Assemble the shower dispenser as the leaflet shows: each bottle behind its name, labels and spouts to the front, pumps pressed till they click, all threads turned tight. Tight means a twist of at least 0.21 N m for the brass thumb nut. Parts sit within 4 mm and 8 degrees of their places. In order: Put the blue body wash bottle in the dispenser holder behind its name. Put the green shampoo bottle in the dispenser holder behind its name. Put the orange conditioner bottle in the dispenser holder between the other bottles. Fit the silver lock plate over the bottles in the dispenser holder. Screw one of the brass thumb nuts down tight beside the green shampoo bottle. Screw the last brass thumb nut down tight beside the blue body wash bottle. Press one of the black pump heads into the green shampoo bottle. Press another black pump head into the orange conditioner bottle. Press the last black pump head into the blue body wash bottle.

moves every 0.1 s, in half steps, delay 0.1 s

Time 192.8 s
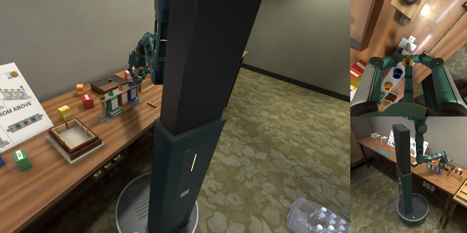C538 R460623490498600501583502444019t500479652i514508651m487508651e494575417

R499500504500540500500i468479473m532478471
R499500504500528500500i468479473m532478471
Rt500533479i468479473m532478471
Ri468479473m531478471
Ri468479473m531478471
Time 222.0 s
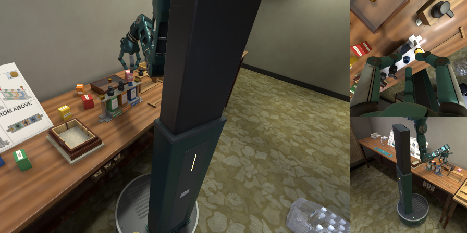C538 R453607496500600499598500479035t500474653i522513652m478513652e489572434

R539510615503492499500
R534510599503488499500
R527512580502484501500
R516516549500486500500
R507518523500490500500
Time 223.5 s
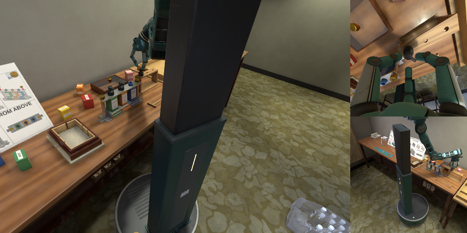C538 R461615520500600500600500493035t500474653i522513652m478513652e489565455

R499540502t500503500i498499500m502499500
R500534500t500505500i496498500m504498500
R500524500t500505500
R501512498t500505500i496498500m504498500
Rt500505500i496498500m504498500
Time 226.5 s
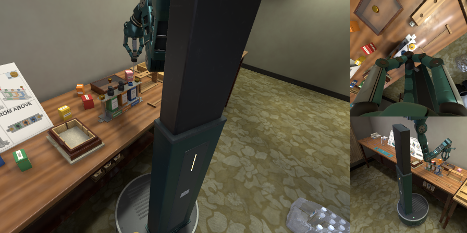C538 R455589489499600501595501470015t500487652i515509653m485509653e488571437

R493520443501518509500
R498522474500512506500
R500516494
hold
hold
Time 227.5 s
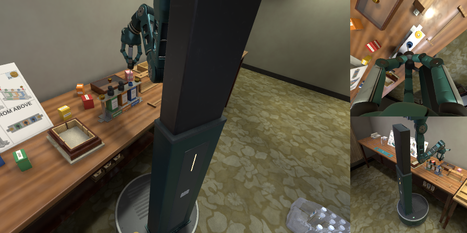C538 R453593479494600503592507460015t500487652i515509653m485509653e493574420

R492502506494500486500
R490502505492500485500
R490502505494500486500
R493500502497500491500
R498502499
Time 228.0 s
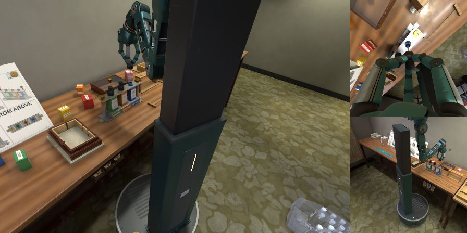C538 R451593480505600498592495460015t500487652i515509653m485509653e489574426

R501514498
R503534499
R502556501
R500576500
R500580500
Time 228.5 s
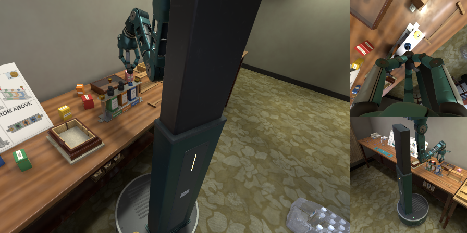C538 R451602480506600498592494460015t500487652i515509653m485509653e491574423

R500574500
R500554500
R500536500
R501518498
hold
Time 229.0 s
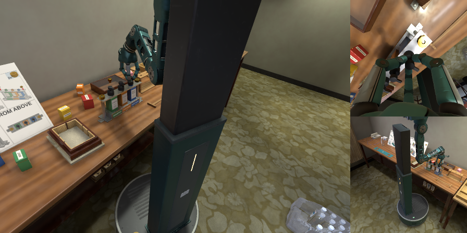C538 R451617480506600498592494460015t500487652i515509653m485509653e494575417

hold
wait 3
R499500502498500499500
R497502501
R497506501
R500510500499498502500
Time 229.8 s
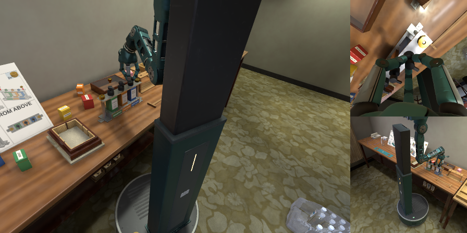C538 R451617480506600497592494460015t500487652i515509653m485509653e493575418

R500510500
R501514498500500500500
R500518500
R500524500
R500526500
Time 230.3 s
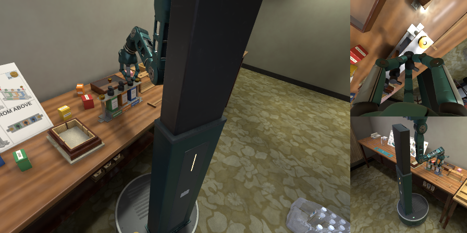C538 R451618480505600498592495461015t500488652i515509653m484509653e494574417

R500530500
R496502505500500500500
R497502501498500499500
hold
hold
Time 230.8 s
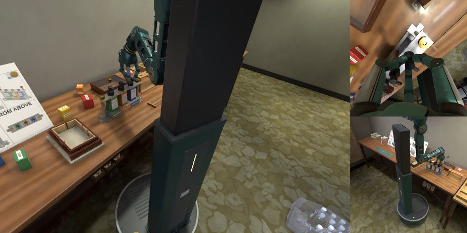C538 R451618480505600497592495461016t500488652i516509652m484509653e493575418

hold
hold
R500502500
R500498500
R501494498
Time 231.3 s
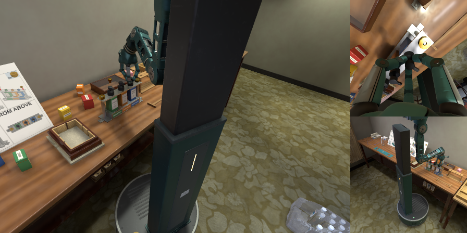C538 R451618480505600497592494461016t500488652i515509652m484509653e494575418

hold
hold
R501498498t500508496i488493494
R501500498t500503497i492495496m508495495
Rt500494500i500500499m500500498
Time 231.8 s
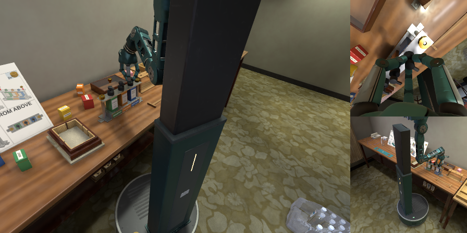C538 R451618480505600497592494461015t500488652i515509653m484509653e494575417

Rt500488500i506503500m494503499
Rt500487501i507504500m493504500
Rt500492501
hold
R500494500m499500500
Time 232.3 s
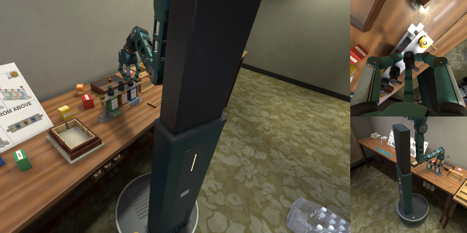C538 R451618480505600497592494461034t500474653i522512652m478513653e494575417

R501482498
R503466497t500496500i504502500m497502500
R511452493t500491500i508505500m492505500
R523442486t500488500i510506500m489506500
R544442472501500503500
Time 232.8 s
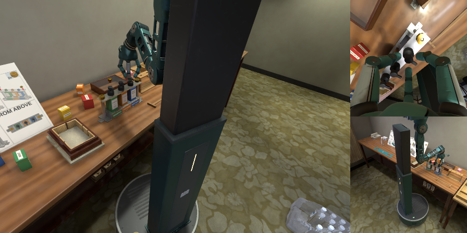C538 R452611479505600497592495461042t500470653i525515652m475514653e493574418

R561446460503500505500
R561452458503500505500
R551458466501500503500
R537470476499500502500
R523484486
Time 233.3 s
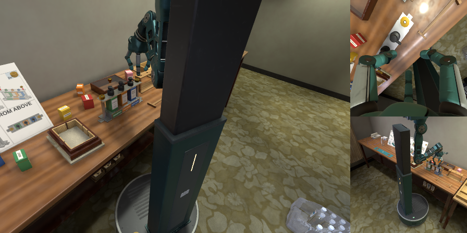C538 R465598470501600500592499460060t500461653i533519652m467519653e496574410

R510494495500500500500
hold
hold
hold
hold
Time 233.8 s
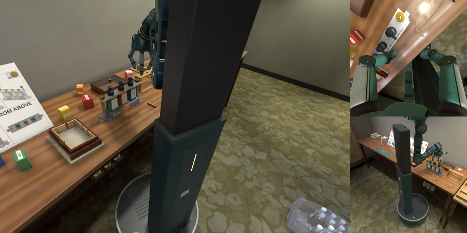C538 R468595469500600500592500461060t500461653i533519652m467519653e496574408

hold
hold
hold
hold
hold
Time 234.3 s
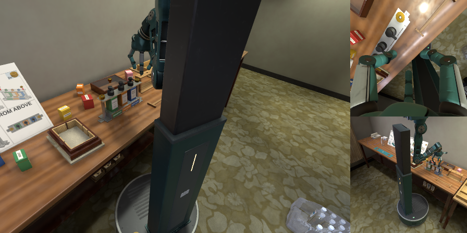C538 R468596469500600500592500461060t500461653i533519652m467519653e496574408

hold
hold
hold
hold
hold
